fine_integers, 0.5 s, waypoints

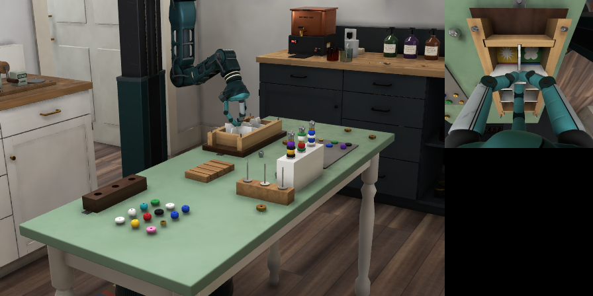R 348 -115 97, 2 9 -100, -71 70 5, 1, tips 0 -7 152, 6 4 152, -11 6 152. Base. Camera 980 -2064 644, -32 90 -30, 94 33 -2
34846,-11466,9701,-11925,28486,1220,137,0,-737,15194,625,361,15236,-1070,618,15239,0,0,0

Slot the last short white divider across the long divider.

34763,-11530,8314,-11926,28484,1219,0,0,18,14795,-400,-296,14561,135,-70,14588,-16,-4,-3
